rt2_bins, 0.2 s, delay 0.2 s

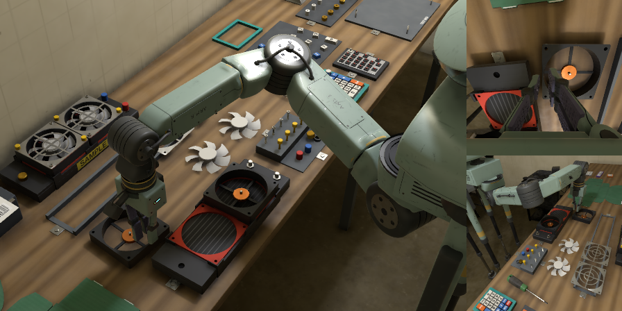R 638 265 57, -1 0 -100, 100 -4 -1, 16. Base. Camera 20 813 1025, 43 -59 -68, -80 -60 1

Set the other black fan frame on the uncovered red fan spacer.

0 128 128 128 128 128 128 221 128 128 128
